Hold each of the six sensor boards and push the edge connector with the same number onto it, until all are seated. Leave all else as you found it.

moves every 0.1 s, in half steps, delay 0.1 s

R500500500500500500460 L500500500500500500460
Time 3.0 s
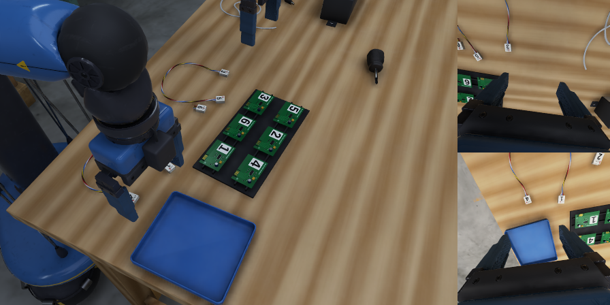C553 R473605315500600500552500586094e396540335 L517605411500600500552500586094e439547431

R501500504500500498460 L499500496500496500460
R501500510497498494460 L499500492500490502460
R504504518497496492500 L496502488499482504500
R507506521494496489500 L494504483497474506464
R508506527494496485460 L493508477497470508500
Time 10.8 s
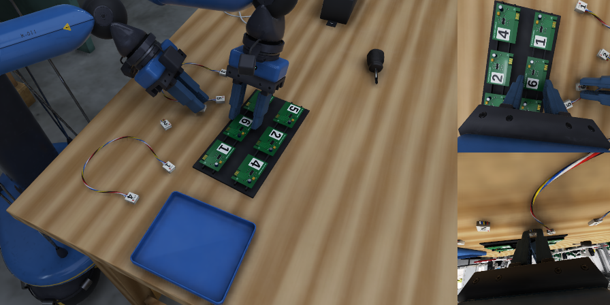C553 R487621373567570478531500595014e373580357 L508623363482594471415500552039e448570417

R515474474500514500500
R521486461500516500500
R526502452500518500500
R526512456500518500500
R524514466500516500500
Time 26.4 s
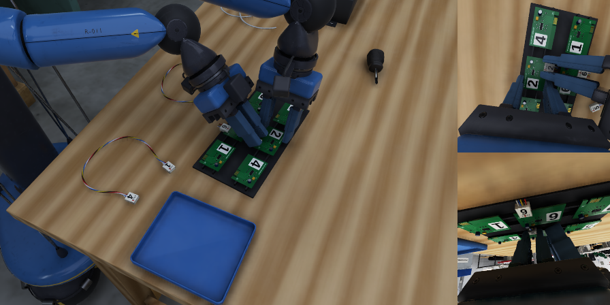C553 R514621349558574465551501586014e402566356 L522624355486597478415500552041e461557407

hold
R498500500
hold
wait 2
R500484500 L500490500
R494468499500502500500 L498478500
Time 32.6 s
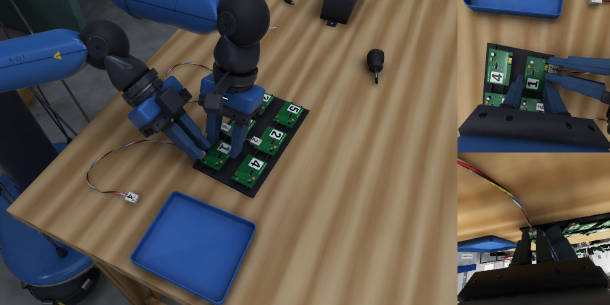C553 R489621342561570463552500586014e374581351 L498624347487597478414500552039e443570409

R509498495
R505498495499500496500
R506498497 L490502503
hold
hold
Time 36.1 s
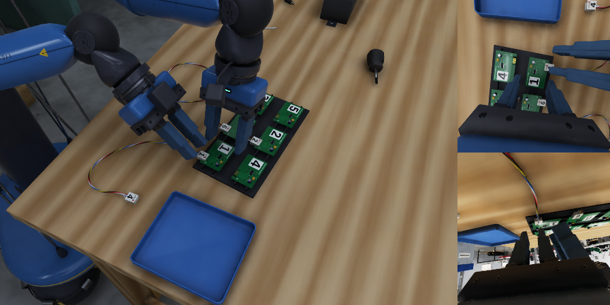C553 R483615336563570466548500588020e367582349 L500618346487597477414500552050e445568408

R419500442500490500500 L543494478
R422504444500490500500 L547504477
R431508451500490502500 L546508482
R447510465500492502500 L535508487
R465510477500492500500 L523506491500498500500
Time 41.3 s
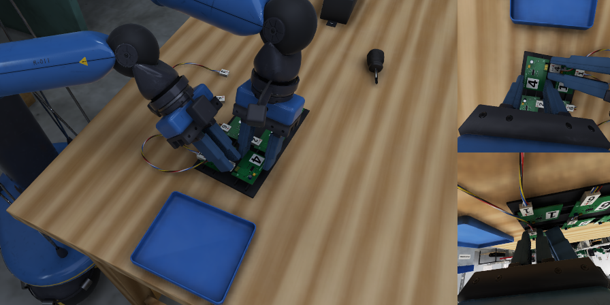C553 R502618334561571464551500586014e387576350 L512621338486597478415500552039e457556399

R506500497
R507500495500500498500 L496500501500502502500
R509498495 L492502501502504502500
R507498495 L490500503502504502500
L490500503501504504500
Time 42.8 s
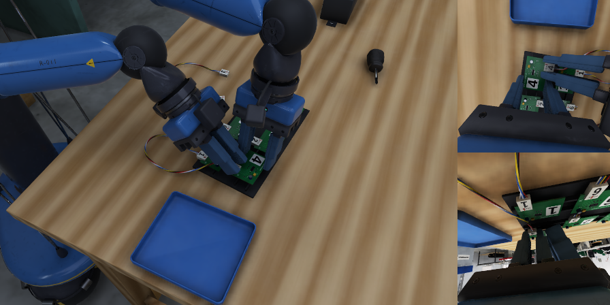C553 R504618332560572464551501586014e389575349 L512620338487597479415500553039e457556399

R511498494
hold
R509498495499500496500 L488502504501506506500
R506498497500500498500 L492502503501502504500
R502498500 L496500501500500502500
R498498502500500500500 L500500500498498500500
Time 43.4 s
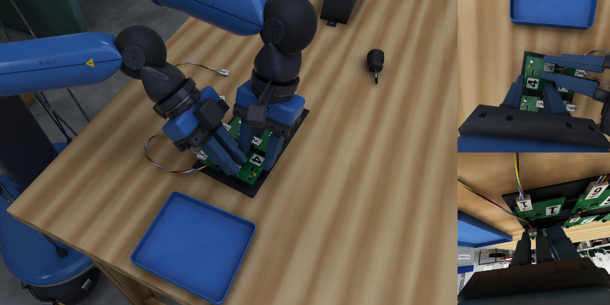C553 R504618332560571464551500586014e389575349 L512621338486597478415500552039e457556399

L502500500
L502500500500498498500
hold
hold
R498506502 L500508500
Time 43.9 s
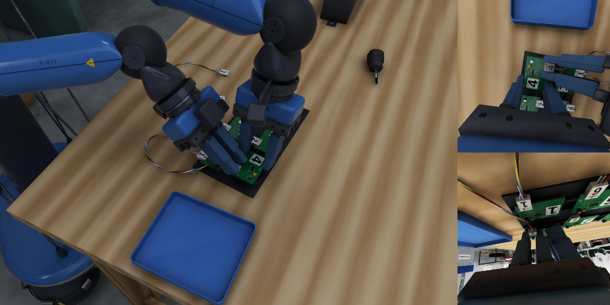C553 R504618332560571464551500586014e389575349 L512621338486597478415500552039e457556399

R498514502 L498514500500500500500
R498514502 L498514500
R498510502500500500510 L498510500500500500511
R498504502500498500506 L498506500
hold
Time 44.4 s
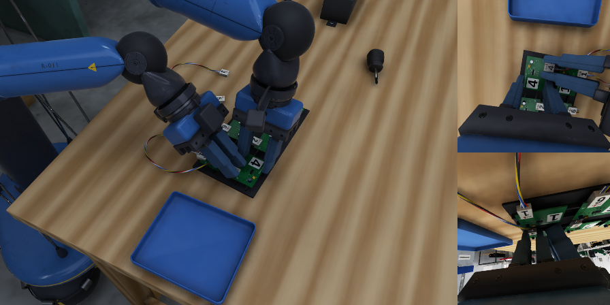C553 R504621333560571464551501586014e389575349 L512623338486597478415500552039e457556399

R500498500
hold
hold
hold
hold
R498482500 L503482504
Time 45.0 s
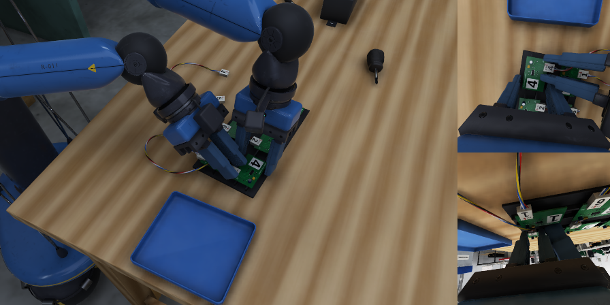C553 R504621333560571464550501586020e389575349 L512624338486597478415500552050e457556399

R499466506500498500500 L508466511
R495470537500488500500 L521462535498500500500
R490482572500478500503 L537470562496500503500
R487492595500472500500 L547482578496500503500
R488496605500470498500 L552494586496500503500
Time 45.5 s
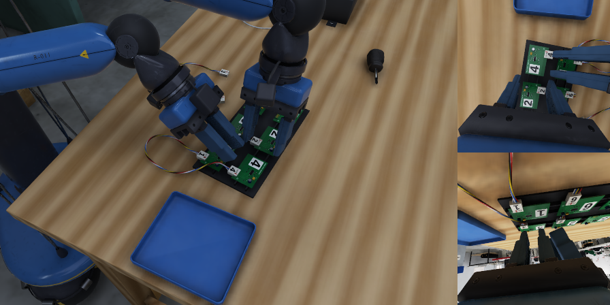C553 R502615344564571472540500592020e385577352 L518616348486596476414500552050e459558406

R486502607500468498500 L552500584496500503500
R486502605500466500500 L548502574496500503500
R485504597502466500500 L539506561496500503500
R487508583502468500500 L529508549496500503500
R490508562500472500500 L521508535
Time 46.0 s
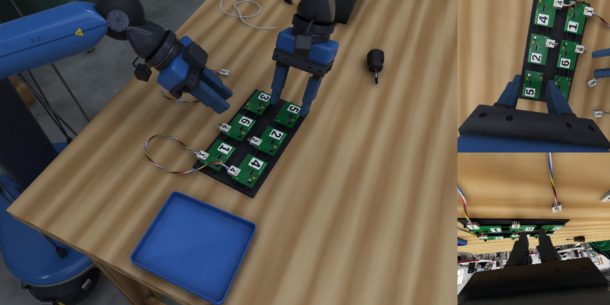C553 R499616370570571491513500599023e380578355 L530617367483595473414500552050e466556414

R494508543500476500500 L515510524498500500500
R497506523502486500500 L508506513498498500500
R499502506
L500498498500500500500
hold
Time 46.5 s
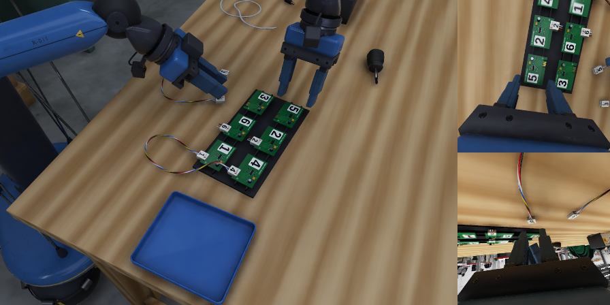C553 R497617380571571503496500600023e379579356 L533619373483594470414500551050e468554417

hold
R500508502 L497506494
R500518502 L495512491
R500522502 L495516493
R500520500 L495518497
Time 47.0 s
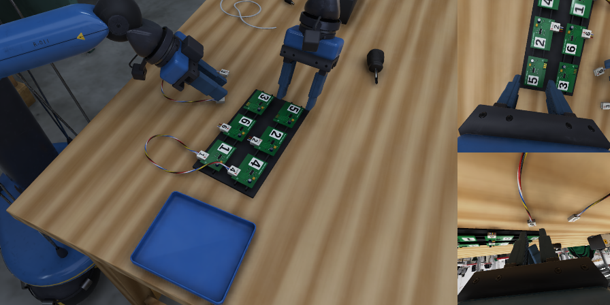C553 R497620380571571503496500600023e379579356 L532620372482594471414500551050e468553416

R498516500 L500514498
R498510500 L500510500500502500500
L500504500
R500502500
R500500500
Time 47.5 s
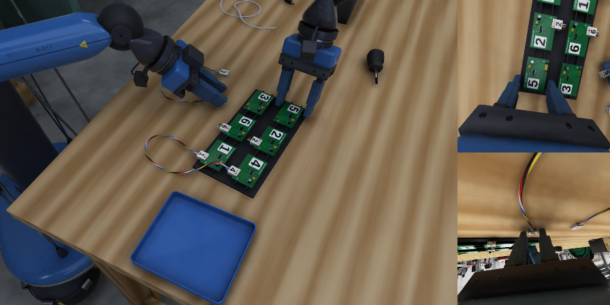C553 R497623380571571503496500600023e379579356 L532623371482594471415500552050e469553416

R500498500500500500477 L498500500500500500460
L500500500500500500460
L500500500500500500460
hold
L498498500500500500460
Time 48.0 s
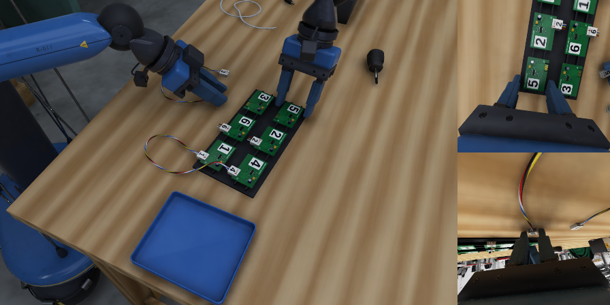C553 R497623380570571503496500600014e379579356 L532623371482594471415500552048e469552416

L500498500500500500490
L500500500500500500490
L500500500500500500490
hold
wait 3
R500482498500504500500 L498494500500496500500
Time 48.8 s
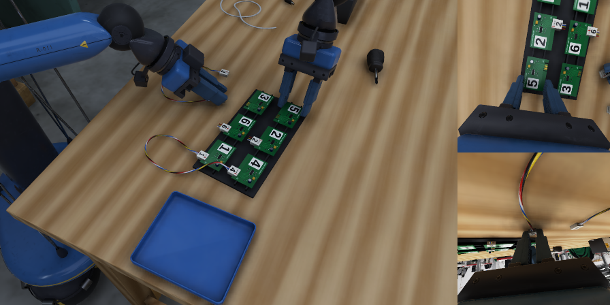C553 R497623380570571503496500600014e379579356 L532624371482594471415500552039e469552415

R503464495500512500500 L498492500500494500500
R520458487500522500500 L498490502500494500500
R541462478500530500500 L498486502500494500500
R562480469498532500500 L498490500500494500500
R577498461498534500500 L498494500500494500500
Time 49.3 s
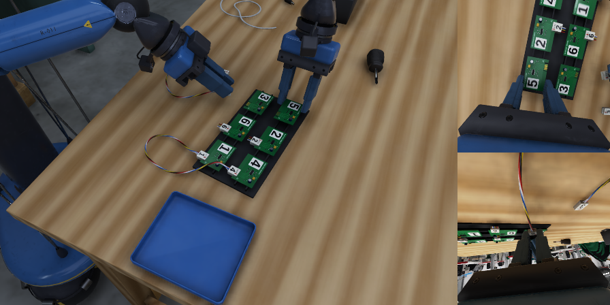C553 R502615377570571493511499599014e384576358 L532621371484594470412500548039e467555416

R574508462500534500500
R560512468500532500500
R541512474500526500500
R526510482500520500500
R513506490
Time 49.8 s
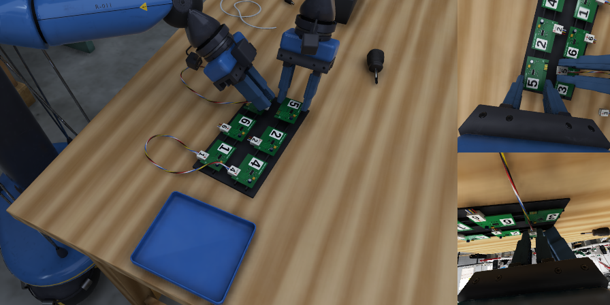C553 R520617368565571472540500592014e406562363 L532620371485594470411500546039e466556417

R504500497500504500500 L500498500
R500500498
hold
R500500500
hold
hold
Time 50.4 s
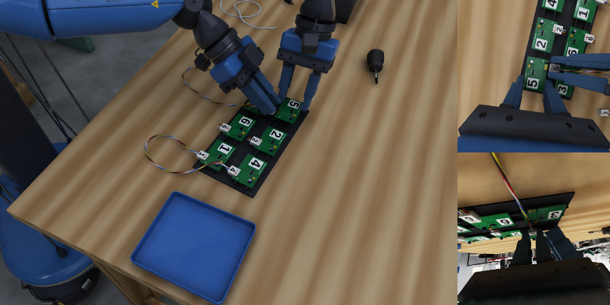C553 R522618367563571468545500589014e410559364 L532620371485594470411500546039e466556417

R502498500
R504498499500498500500
R504498497
R506500497 L498500500
R508500497 L494500501500504502500
R509498495 L492500503501506504500
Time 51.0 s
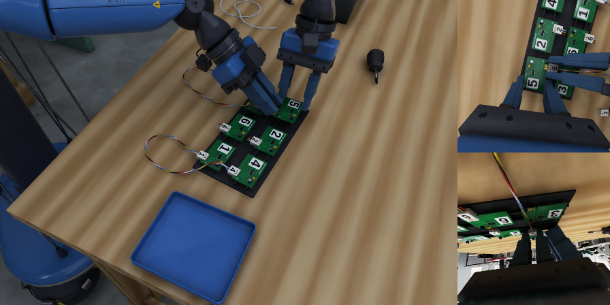C553 R523618366563571469544500590014e411558364 L532620371485594470411500546039e466556417

R509498495500500498500 L492500501
hold
R506498497
L490500503
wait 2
R509498495 L488500502503504506500
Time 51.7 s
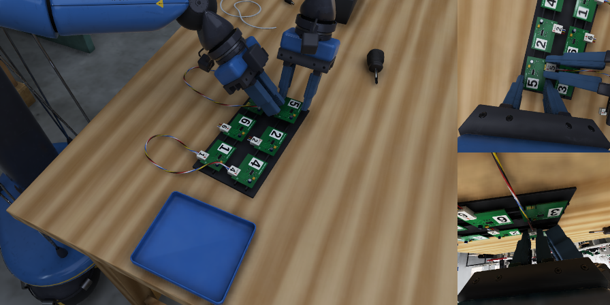C553 R523618366563571468545500589014e412557364 L532620372484594470411500547039e466556417

R513498492499500496500 L486502502503506506500
R515498492 L484502502501508506500
R517496492 L482502504501508508500
hold
hold
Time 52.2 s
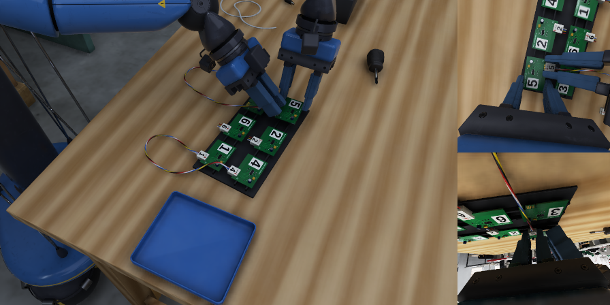C553 R524618366562572469545500589014e413555364 L532620371485594470412501547039e467555416

R513496492497500494500
hold
hold
L476502505
R515496492 L476504505503510510500
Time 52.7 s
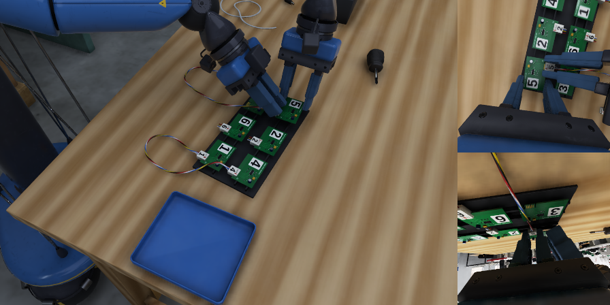C553 R524618366562571468545501589014e413555364 L532620371485594470412501547039e467555416

hold
hold
hold
R517494490 L474504504
hold
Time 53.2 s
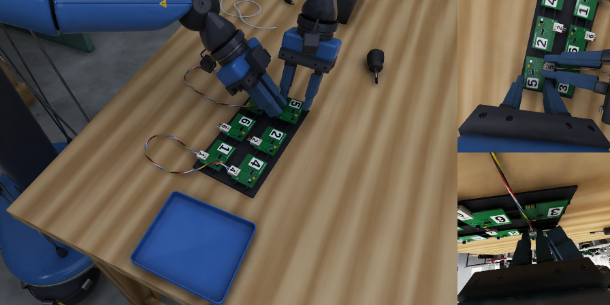C553 R524619366562572468545501589014e413555364 L532620372485594471412500548039e467555416

hold
L476504505501508510500
R515492494499500492500
hold
L478506503
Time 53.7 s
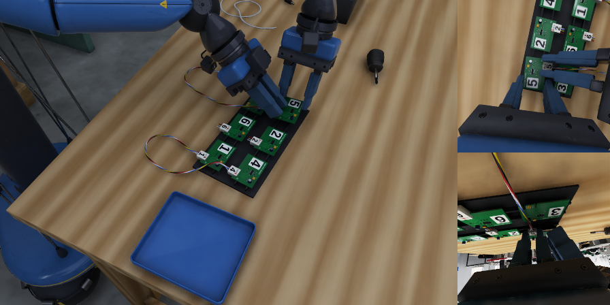C553 R525619365563571468545500589014e413555364 L532620372484594471412500548039e467555416

hold
hold
R509492495499500496500 L484506502501504506500
R504492499500500498500 L490504499501500504500
R500494502500500498500 L496502499500496500500
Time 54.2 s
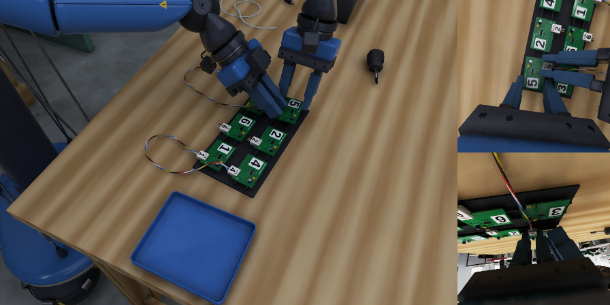C553 R524619365562571468545501589014e413555364 L532620372483594470412499548039e467555416

R498494502502500500500 L500502498498496498500
L502502498498496498500
R499498504
hold
hold
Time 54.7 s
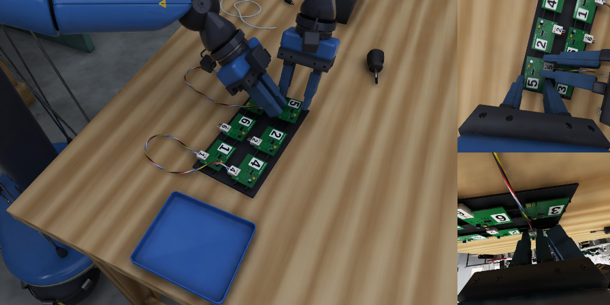C553 R524618365562572468545500589014e413555364 L532620372484594469411500546039e466556417

R498506502 L500510498500500500500
R498512502 L498516500
R498512502 L498516500
R498508502500498498510 L498512500500500498511
R500502502500500498506
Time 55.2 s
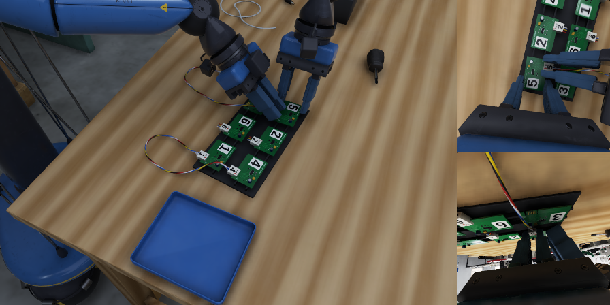C553 R524621365563571469544500590014e414555364 L532623372484594469411500546039e467556417

hold
hold
L500500498
hold
hold
